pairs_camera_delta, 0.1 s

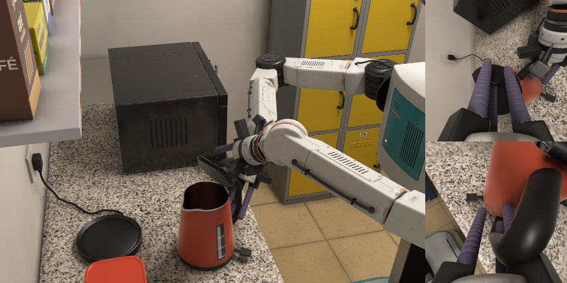R 55 195 1325, -35 93 -13, -74 -36 -56, 35. L 20 45 1224, -56 18 81, 81 29 51, 28. Camera 1887, 0 -84 -55

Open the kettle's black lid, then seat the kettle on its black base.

R: position x=-2 y=+0 z=-1 rotation rx=+0.8 ry=+0.1 rz=+0.6 grip=-9 | L: position x=+10 y=-4 z=+8 rotation rx=-6.5 ry=-3.4 rz=+4.3 grip=-28
